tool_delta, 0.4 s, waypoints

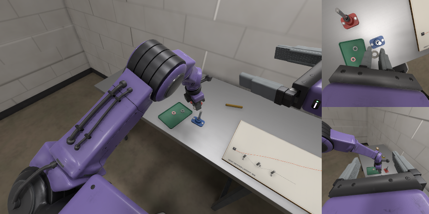R 212 159 259, -46 22 86, 81 -30 51, 94. L 185 539 505, 30 95 11, 35 0 -94, 23. Camera 1497, 0 74 68, 100 0 0

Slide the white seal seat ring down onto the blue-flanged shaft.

R500500500 L515511517499501504489
